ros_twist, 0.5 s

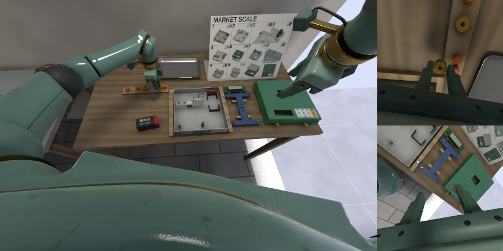R 425 -209 310, 34 0 -94, 88 -34 32, 62. L 563 261 74, 2 1 -100, 99 14 2, 27. Base. Camera 123 12 565, 44 8 -90, 19 -98 0

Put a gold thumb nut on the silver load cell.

right_twist: {linear: {x: 0.000, y: 0.000, z: 0.000}, angular: {x: 0.00, y: 0.00, z: 0.00}}
right_gripper: {position: 0.062}
left_twist: {linear: {x: -0.096, y: -0.188, z: 0.030}, angular: {x: 0.01, y: -0.01, z: -0.22}}
left_gripper: {position: 0.018}
cmd_vel: {linear: {x: 0.000, y: 0.000}, angular: {z: 0.000}}
